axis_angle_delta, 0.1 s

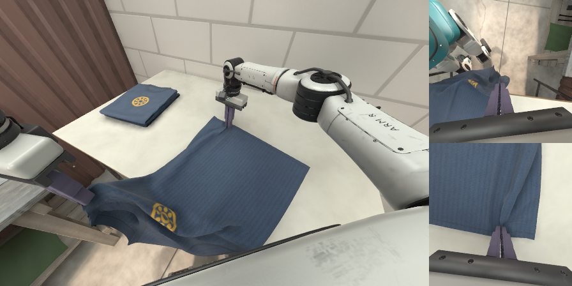R 642 -216 15, 0 0 -100, 79 62 0, 4. L 319 216 186, -1 0 -100, 42 91 0, 3. Base. Head -14 49. Camera 145 -19 479, 64 -16 -75, -25 -97 0

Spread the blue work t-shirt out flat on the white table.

right position: 0.0 -0.1 0.3; rotation: 0.00 0.04 -1.00 0.2; gripper: 0.1
left position: 0.1 0.1 0.2; rotation: 0.23 -0.39 -0.89 0.8; gripper: 0.1
head: 0.1 0.0
